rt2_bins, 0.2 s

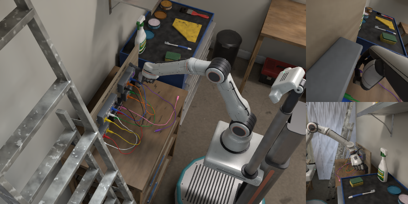R 724 -154 74, 31 17 -93, 1 -99 -17, 0, tips 22 56 154, 27 81 156, 9 64 89, -14 61 79, -32 60 72. Base. Camera 177 1174 1737, 20 -58 -79, -92 -38 5

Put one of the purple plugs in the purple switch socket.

0 128 128 127 128 128 128 255 127 122 133 127 132 132 128 129 126 128 129 127 127 129 127 128 128 128
